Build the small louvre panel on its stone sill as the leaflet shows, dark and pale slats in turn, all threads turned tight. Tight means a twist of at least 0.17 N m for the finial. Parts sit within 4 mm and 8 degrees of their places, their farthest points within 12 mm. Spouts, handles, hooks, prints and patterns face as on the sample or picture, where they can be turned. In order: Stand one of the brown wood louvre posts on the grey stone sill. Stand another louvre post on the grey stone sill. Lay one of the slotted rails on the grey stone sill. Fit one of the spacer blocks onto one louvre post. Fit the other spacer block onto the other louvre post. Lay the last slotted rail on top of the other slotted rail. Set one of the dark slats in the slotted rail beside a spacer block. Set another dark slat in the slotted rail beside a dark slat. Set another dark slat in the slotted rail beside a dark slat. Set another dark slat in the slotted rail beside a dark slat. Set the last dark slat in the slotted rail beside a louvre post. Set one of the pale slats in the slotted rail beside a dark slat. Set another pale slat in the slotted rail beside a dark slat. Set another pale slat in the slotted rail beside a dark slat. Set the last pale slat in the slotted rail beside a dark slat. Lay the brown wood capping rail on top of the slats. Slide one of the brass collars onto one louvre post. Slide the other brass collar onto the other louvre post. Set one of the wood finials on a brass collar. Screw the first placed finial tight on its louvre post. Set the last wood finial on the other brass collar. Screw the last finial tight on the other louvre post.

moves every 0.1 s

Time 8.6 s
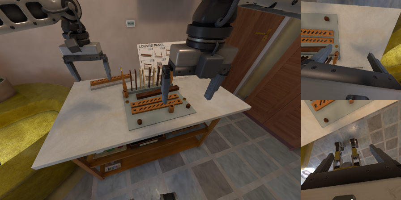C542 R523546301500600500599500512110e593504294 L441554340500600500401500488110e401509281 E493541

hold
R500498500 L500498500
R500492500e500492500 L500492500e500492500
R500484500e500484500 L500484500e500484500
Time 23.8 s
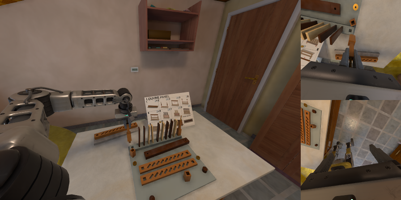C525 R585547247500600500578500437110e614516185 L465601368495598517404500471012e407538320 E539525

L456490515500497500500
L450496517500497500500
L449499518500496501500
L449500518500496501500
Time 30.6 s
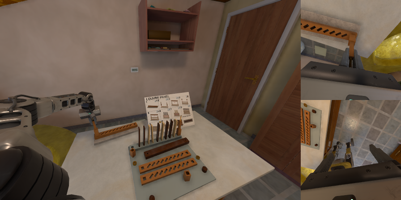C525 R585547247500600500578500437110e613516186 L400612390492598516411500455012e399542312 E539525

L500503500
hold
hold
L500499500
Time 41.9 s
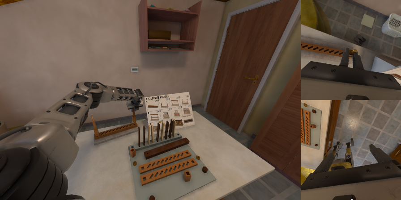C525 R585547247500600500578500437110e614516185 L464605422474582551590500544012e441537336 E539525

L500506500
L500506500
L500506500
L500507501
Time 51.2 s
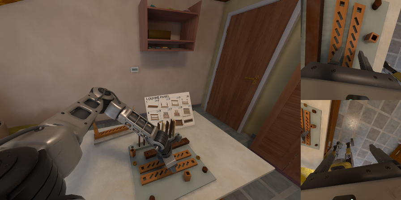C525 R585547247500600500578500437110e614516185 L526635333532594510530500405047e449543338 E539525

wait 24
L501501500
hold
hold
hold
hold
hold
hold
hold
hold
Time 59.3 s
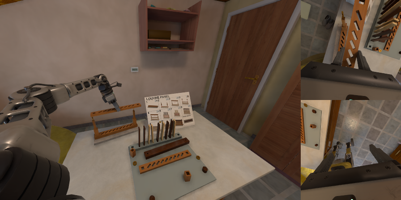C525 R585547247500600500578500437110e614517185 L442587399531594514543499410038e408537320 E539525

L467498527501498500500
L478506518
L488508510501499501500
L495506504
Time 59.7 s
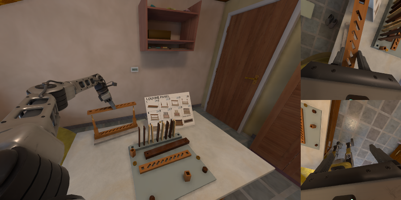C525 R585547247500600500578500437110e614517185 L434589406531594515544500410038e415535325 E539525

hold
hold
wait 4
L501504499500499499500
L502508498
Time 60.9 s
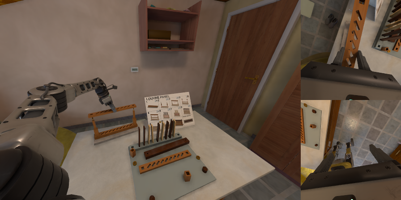C525 R585547247500600500578500437110e614517185 L434595406531594516545500411038e415537325 E539525

L500517500
L500520500
L500516500
L500511500
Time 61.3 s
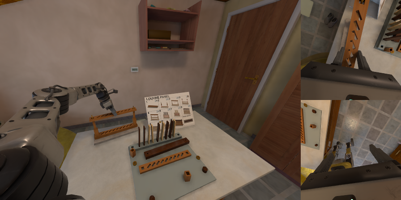C525 R585547247500600500578500437110e614517185 L434602406531594516545500411038e416539326 E539525

L500509500
L500510500
L500516500
L500522500
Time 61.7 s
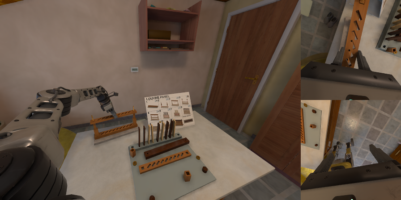C525 R585547247500600500578500437110e614517185 L434607406531594516545500411038e417540326 E539525

L500525500
L500525500
L500523500
L499519500
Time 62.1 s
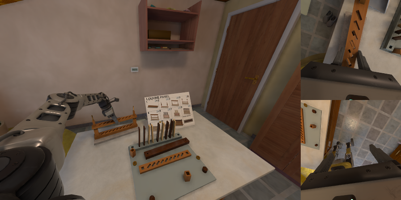C525 R585547247500600500578500437110e614517185 L434619406531594516545500411038e420545328 E539525

L500513499
L500507500
L500503500
hold
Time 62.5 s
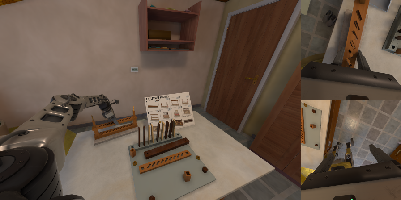C525 R585547247500600500578500437110e614517185 L434621406531594516545500411038e421547329 E539525

hold
L500500500
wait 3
L500501500500500500510
hold
hold
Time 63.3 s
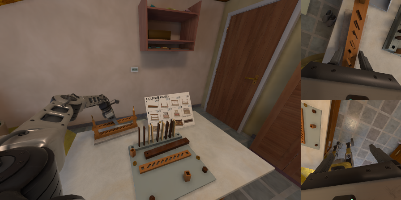C525 R585547247500600500578500437110e614517185 L434621406531594516545500411048e421547329 E539525

hold
L500499500
L500497500
L500495500
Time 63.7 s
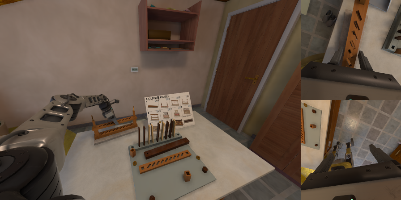C525 R585547247500600500578500437110e614517185 L434621406531594516545500411048e421546329 E539525

L500489500
L500484499
L503482495501503502500
L507484490501506504493
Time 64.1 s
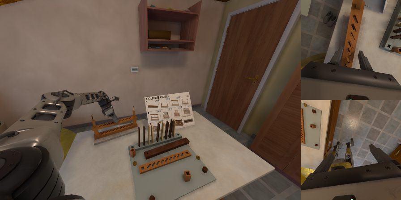C525 R585547247500600500578500437110e614517185 L435614404530594516542502409045e418543327 E539525

L511489484501510506500
L514495479500513508500
L517499476501515510500
L518501475501516511500
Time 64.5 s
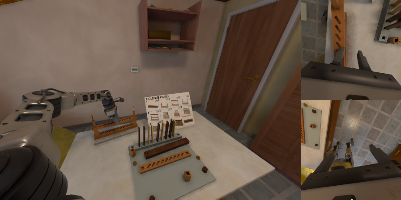C525 R585547247500600500578500437110e614517185 L442612395520597512523507403041e411540322 E539525

L518502474501516511500
L518502475501516510500
L517502475501516510500
L518503475501516510500
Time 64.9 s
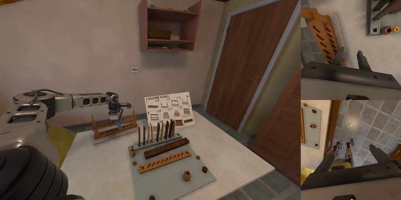C525 R585547247500600500578500437110e614517185 L449613384507599511498511401041e408540320 E539525

L518503475501516511500
L517503475501516511500
L517503475501516511500
L518503475501516510500
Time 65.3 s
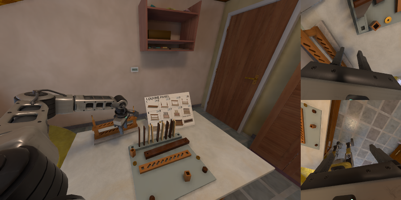C525 R585547247500600500578500437110e614517185 L456614375495599512476511404041e408540320 E539525

L518504476501516510500
L518505476501516511500e510497509
L518507476500516511500e514496511
Re499499499 L518510476501516510500e517497512
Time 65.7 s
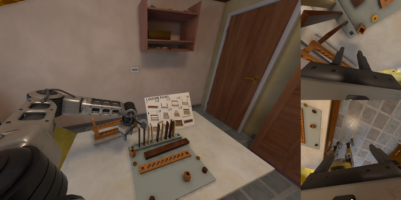C525 R585548247500600500578500438110e614517185 L463617365483597517452507412041e413540324 E539525

L517515477501515510500
L515518480501514509500
L510519486500509506500
L505517493500504503500
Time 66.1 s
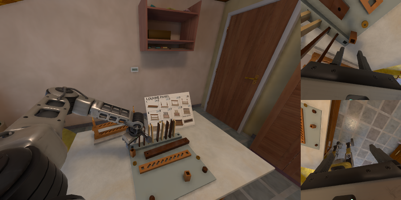C525 R585547247500600500578500437110e613516185 L470623356475594522436501423041e421539329 E539525

L502511498
L501504500500501500500
hold
hold
L500500500
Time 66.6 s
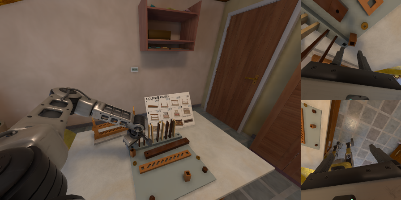C525 R585547247500600500578500437110e614516185 L470626356474594523435500424041e422540330 E539525

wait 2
L500504500
L499509500500499500500
L499516500
L500521500
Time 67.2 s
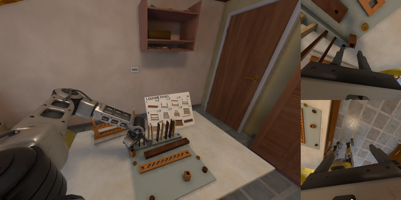C525 R585547247500600500578500437110e614516185 L470630356474594522435500424041e424541330 E539525

L500519500
L500514499
L500510500
L500507500e501506500
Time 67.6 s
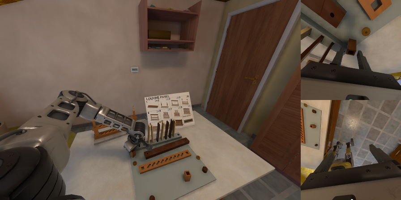C525 R585547247500600500578500437110e614516185 L470636356474594522435500424041e426544332 E539525

L500504500e499506499
hold
hold
L500500500500500500479
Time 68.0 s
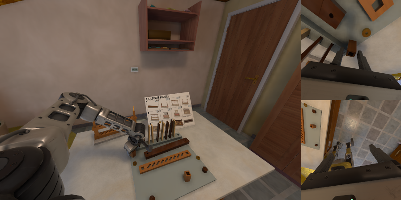C525 R585548247500600500578500437110e614516185 L470638356474594522435500424041e426545331 E539525

hold
hold
hold
hold
L500500500500500500493
L500500500500500500504
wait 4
L500493500
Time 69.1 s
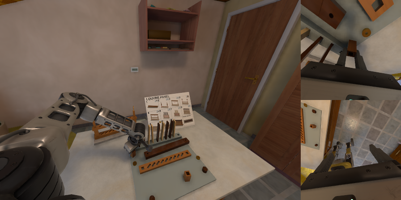C525 R585548247500600500578500437110e614516185 L470638356474594522435500424024e426545331 E539525

L499485499
L496475496500498500500
L491468495500496500500
L484463503500492500500
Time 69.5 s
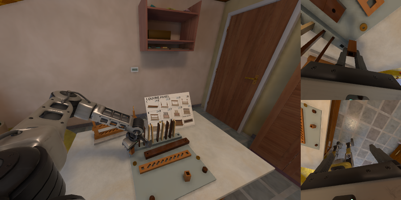C525 R585548247500600500578500437110e614516185 L468628355474594522437500422024e420542329 E539525

L477461514500487500500
L474464524499485501500
L473469530499484501500
L472472533500483500500
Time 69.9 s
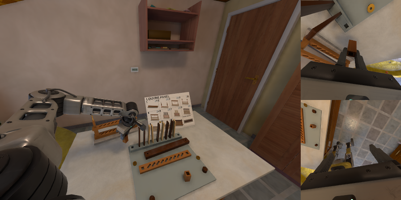C525 R585548247500600500578500437110e614516185 L458613364470594515455499411024e413540324 E539525

L470474533501482500500
L468474530501482501500
L467474527500482501500
L465473524500483500500
